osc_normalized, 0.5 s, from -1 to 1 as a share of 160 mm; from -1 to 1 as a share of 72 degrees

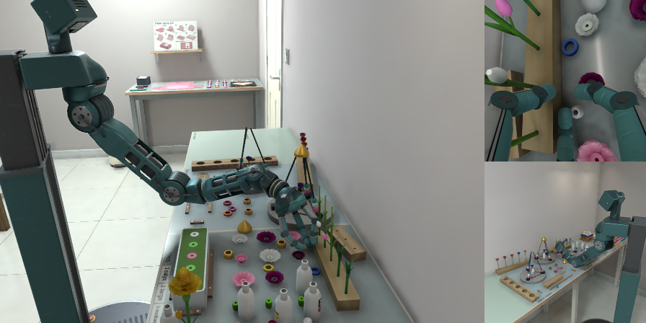R 580 -432 35, 12 -66 -74, -49 61 -62, 27, tips 0 -22 153, 19 11 152, -19 11 152. Base. Camera 115 -1187 620, 33 87 -36, 93 -36 -3

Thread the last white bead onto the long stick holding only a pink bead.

[-0.012, 0.009, 0.002, -0.011, 0.003, -0.042, 0.64, 0.000, 0.000, 0.000, 0.000, 0.000, 0.000, 0.000, 0.000, 0.000, 0.000, 0.000, 0.000]
